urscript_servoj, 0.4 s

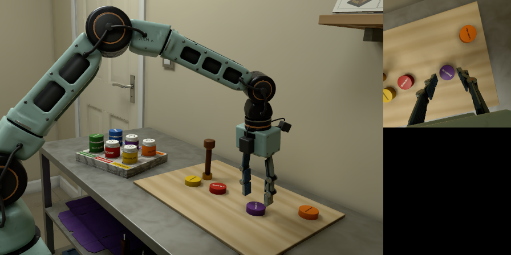R joints 6 35 -24 81 19 61 -34, 591 -202 68, 14 0 -99, 1 -100 0, 61. Torso joints 236. Base. Camera -78 -723 450, 62 74 -25, 77 -63 5
servoj([0.1017, 0.6065, -0.4108, 1.4093, 0.3387, 1.0583, -0.5904])
rq_move(143)
set_torso([0.236])
set_base([0.000, 0.000, 0.0000])

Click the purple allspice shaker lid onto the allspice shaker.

servoj([0.0970, 0.6159, -0.4059, 1.4416, 0.3410, 1.0114, -0.5939])
